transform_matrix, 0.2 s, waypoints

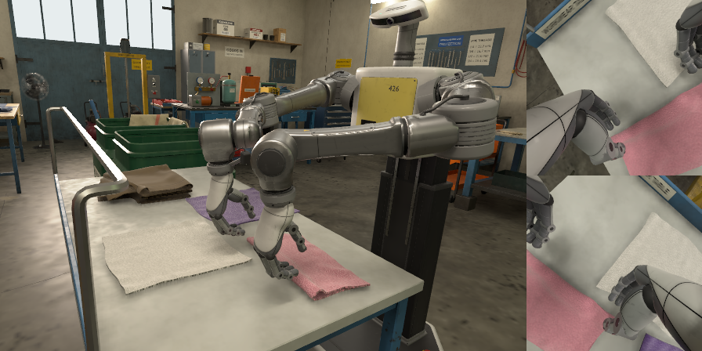R 660 44 889, -72 0 -69, 69 0 -72, 32, tips 15 27 134, 25 75 135, 7 75 135, -11 75 131. L 660 245 889, -72 0 -70, -70 -1 72, 32, tips 15 -27 134, 25 -74 135, 7 -75 135, -11 -75 131. Base. Camera 1075 747 1236, -53 -80 -26, -84 54 4
right matrix: -0.005 0.695 -0.719 0.660 1.000 0.005 -0.003 0.044 0.002 -0.719 -0.695 0.889; gripper: 0.032; thumb: 0.015 0.027 0.134; index: 0.025 0.075 0.135; middle: 0.007 0.075 0.135; ring: -0.011 0.075 0.131
left matrix: 0.005 -0.698 -0.716 0.660 -1.000 -0.008 0.001 0.245 -0.006 0.716 -0.698 0.889; gripper: 0.032; thumb: 0.015 -0.027 0.134; index: 0.025 -0.074 0.135; middle: 0.007 -0.075 0.135; ring: -0.011 -0.075 0.131
base: 0.000 0.000 0.000

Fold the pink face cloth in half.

right matrix: -0.006 0.703 -0.711 0.657 1.000 0.004 -0.004 0.045 0.000 -0.711 -0.703 0.889; index: 0.025 0.074 0.135
left matrix: 0.005 -0.704 -0.710 0.659 -1.000 -0.007 0.000 0.245 -0.005 0.710 -0.704 0.889; thumb: 0.015 -0.026 0.134; index: 0.024 -0.074 0.136
